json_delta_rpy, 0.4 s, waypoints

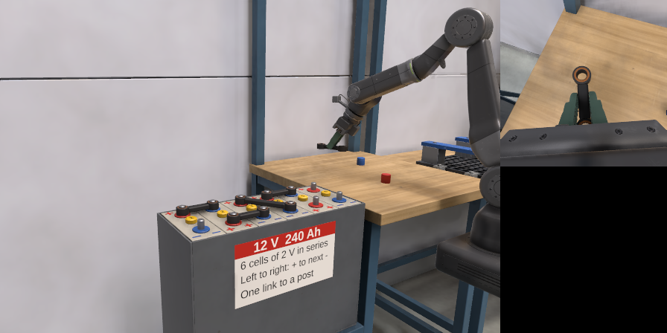R 626 116 960, 50 22 -84, 41 -91 0, 17. Base. Camera -478 1168 1236, 82 -52 -23, -53 -85 0

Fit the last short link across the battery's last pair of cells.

{"arm": {"position": {"x": -111.3, "y": 109.7, "z": -0.2}, "rotation": {"roll": 0.0, "pitch": -0.1, "yaw": 23.1}, "grip": 0.00}, "base": {"forward": -0.1, "left": -0.2, "turn_left": 0.0}}
